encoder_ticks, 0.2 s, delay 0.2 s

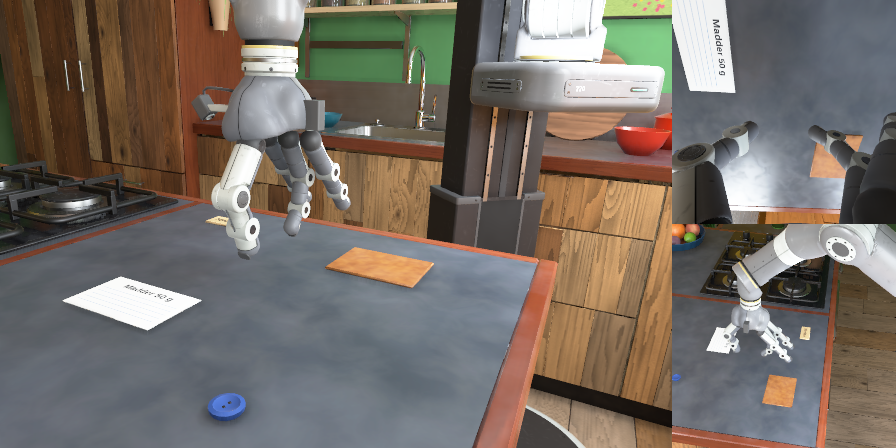R joints 49 52 -28 89 16 55 122, 293 -567 67, 0 0 -100, -71 71 0, 66, tips 0 -46 173, 30 125 157, 0 43 175, -30 125 157. Torso joints 910. Camera 846 -669 248, -91 30 -29, 30 95 3
2601,2638,1732,3058,2230,2670,3437,66,0,-46,173,30,125,157,0,43,175,-30,125,157,910

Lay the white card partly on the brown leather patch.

2682,2777,1735,2779,2181,2815,3426,67,0,-47,173,30,125,157,0,44,175,-30,125,157,911
